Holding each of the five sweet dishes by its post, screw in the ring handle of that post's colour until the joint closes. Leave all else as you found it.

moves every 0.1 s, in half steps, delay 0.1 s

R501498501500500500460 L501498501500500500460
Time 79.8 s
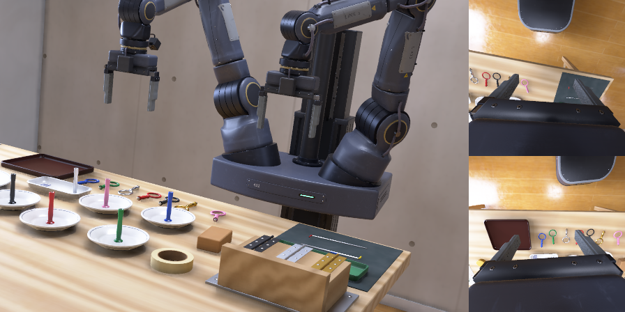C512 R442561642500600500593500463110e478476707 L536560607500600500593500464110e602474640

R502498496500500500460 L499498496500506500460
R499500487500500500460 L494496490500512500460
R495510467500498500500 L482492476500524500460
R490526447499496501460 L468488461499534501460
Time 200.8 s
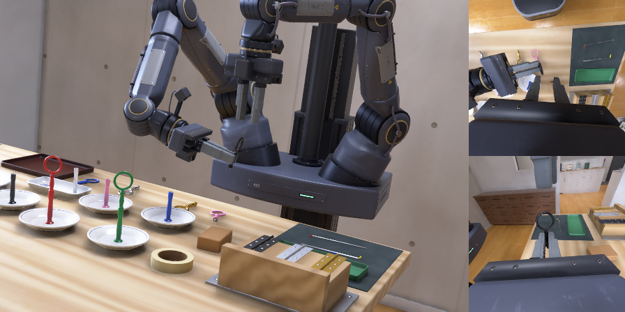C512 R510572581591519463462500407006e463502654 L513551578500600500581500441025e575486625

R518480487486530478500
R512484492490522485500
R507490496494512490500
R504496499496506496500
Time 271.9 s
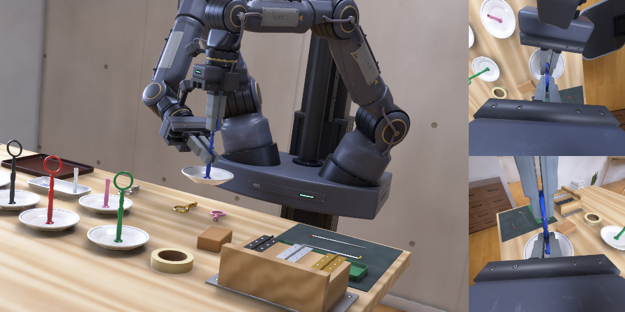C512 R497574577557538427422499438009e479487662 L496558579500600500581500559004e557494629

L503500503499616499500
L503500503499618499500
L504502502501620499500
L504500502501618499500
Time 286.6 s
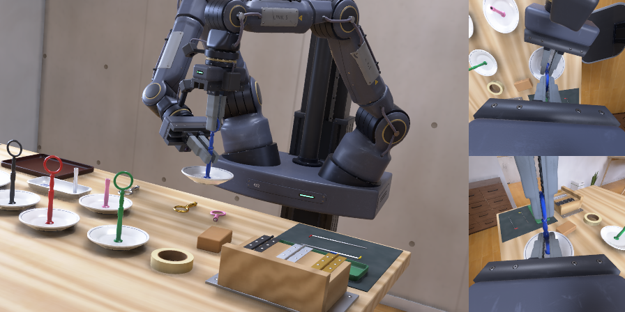C512 R497573577557538427422499438009e479487662 L496558579500600499580501560004e558493628

L503498503501618499500
L503500503501616499500
L503500503501618499500
L504498502501616499500
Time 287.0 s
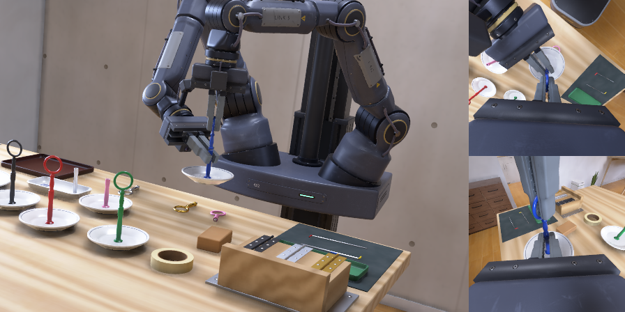C512 R497574577557538428422499438009e479487662 L496558579500600499598500480004e561494624

L504498502501618499500
L504500502501618499500
L503500503501616499500
L504498502500618497500
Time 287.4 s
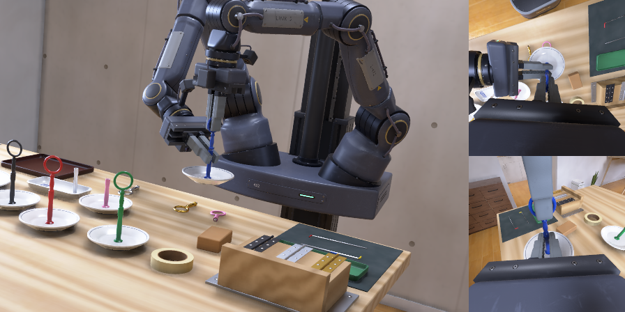C512 R498574577557538428422499438009e479487662 L496559579499600500560500420004e563495621

L504498502499618499500
L504500502499618499500
L504500502500616497500
L504500502500614497500
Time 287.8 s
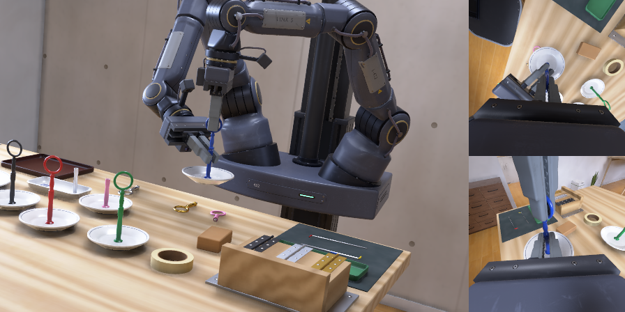C512 R498573577557538427422499438009e479487662 L496558579499600500480499402004e565496618

L504500502499616499500
L504498502499616499500
L504498502499616499500
L503500500499618499500
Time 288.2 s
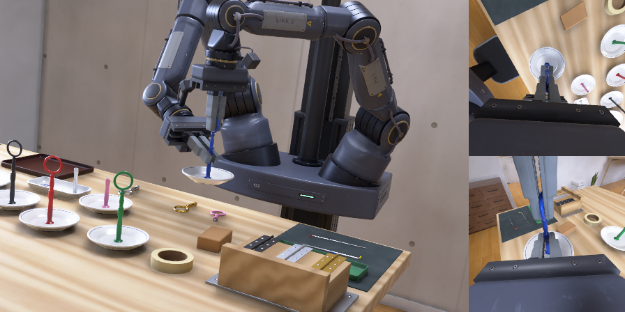C512 R498573577557538427422499438009e479487662 L496558579500600500415500447004e567498614

L503500500499618499500
L503498500499618499500
L503498500500616500500
L503498500500610500540
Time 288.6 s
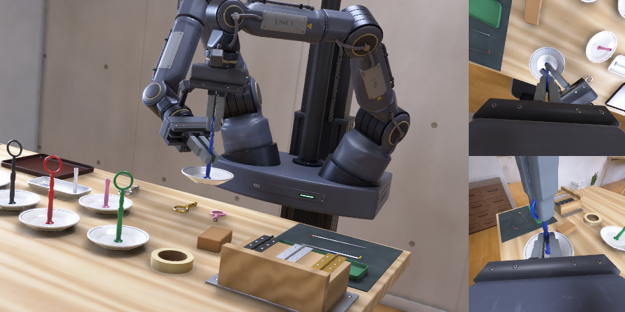C512 R497574577557538427422499438009e479487662 L496559579500600500404500528004e568500611

L503500500499574501540
L503500500499532501540
L501498501500508500540
L501498501500502500540
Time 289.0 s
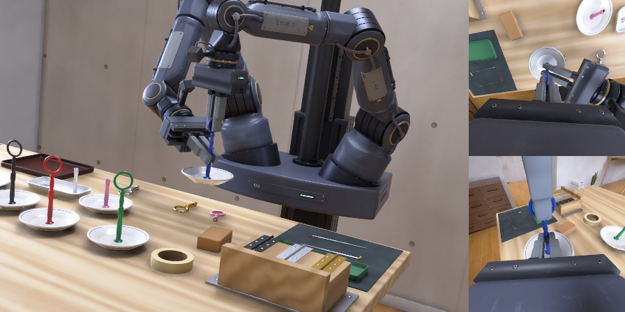C512 R497574577557538427422499438009e479487662 L496559579500600500425500566020e569501609

hold
hold
hold
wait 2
L503498503500452500500
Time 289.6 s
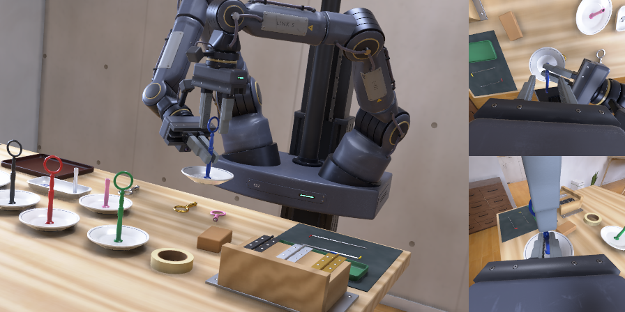C512 R497574577557538427422499438009e479487662 L496559579500600500425500567045e569501609

L503498503500406500500
L501498501500384500500
L503498500500384500500
L503498500500382500500
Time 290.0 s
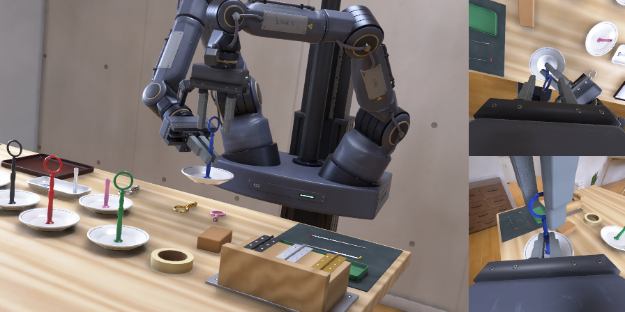C512 R497573577557538427422499438009e479487662 L496559579500600500402500521045e568500611

L503498503500382500500
L501498501500382500500
L501498501500382500500
L501498501500382500500
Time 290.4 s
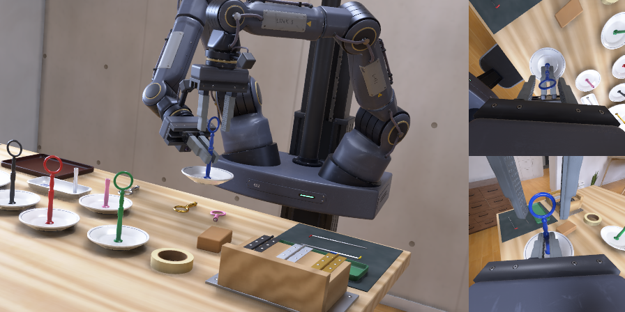C512 R497573577557538427422499438009e479487662 L496559579500600500426500433045e566497615

L503498503499382501500
L504498502499382501500
L501500501500384500500
L501500501501382501500
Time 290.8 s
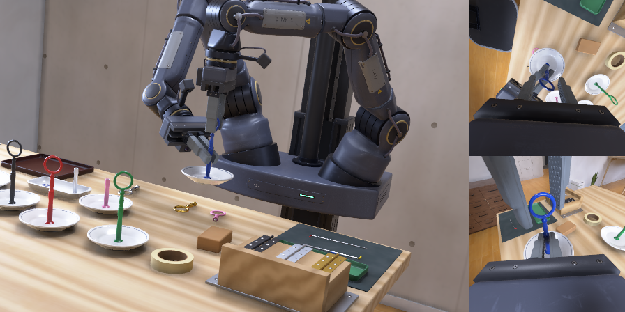C512 R497573577557538427422499438009e479487662 L496558579500600499499499400045e564495619

L501500501501382501500
L504498502500382500500
L503498503500384500500
L501498501500384500500
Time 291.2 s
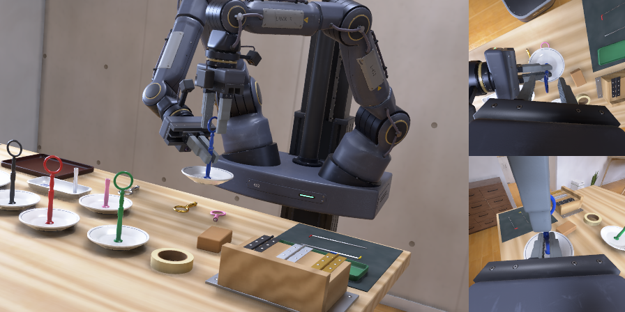C512 R497574577557538427422499438009e479487662 L496559579500600500574500433045e562494623

L503498500501384501500
L503498500501384501500
L504498502500382500500
L501498501500382500500
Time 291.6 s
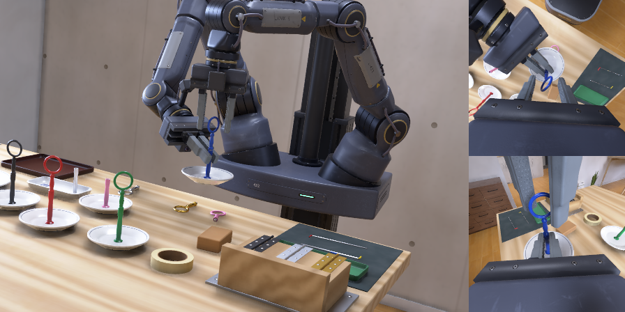C512 R497574577557538427422499438009e479487662 L496559579500600500600500499045e560494625

L501498501500384500500
L501498501499382501500
L503498503499382501500
L504500502500382500500
